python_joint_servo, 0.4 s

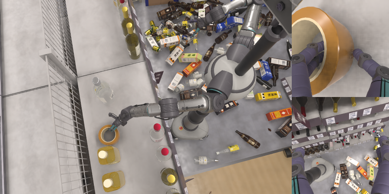R joints 160 68 38 139 90 51 -55, 310 -170 1538, 58 31 -75, 54 -84 8, 83, tips 0 -50 96, 8 49 97, -8 49 97. L joints 126 39 -9 67 -75 -23 117, 418 526 1432, 40 55 -73, 23 -83 -51, 29, tips 0 21 96, 8 -19 97, -8 -19 97. Torso joints 803. Camera 116 572 2560, 19 -24 -95, -86 -51 -4
right.servo_j([2.787, 1.183, 0.666, 2.427, 1.564, 0.886, -0.963])
right.gripper.move(0.083)
right.move_thumb(0.000, -0.050, 0.096)
right.move_index(0.008, 0.049, 0.097)
right.move_middle(-0.008, 0.049, 0.097)
left.servo_j([2.204, 0.687, -0.148, 1.170, -1.303, -0.395, 2.045])
left.gripper.move(0.029)
left.move_thumb(0.000, 0.021, 0.096)
left.move_index(0.008, -0.019, 0.097)
left.move_middle(-0.008, -0.019, 0.097)
torso.move(0.803)

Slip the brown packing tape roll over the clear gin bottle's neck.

right.servo_j([2.786, 1.183, 0.666, 2.427, 1.565, 0.886, -0.965])
left.servo_j([2.197, 0.685, -0.153, 1.173, -1.307, -0.387, 2.056])
left.gripper.move(0.016)
left.move_thumb(0.000, 0.013, 0.096)
left.move_index(0.008, -0.017, 0.097)
left.move_middle(-0.008, -0.010, 0.097)
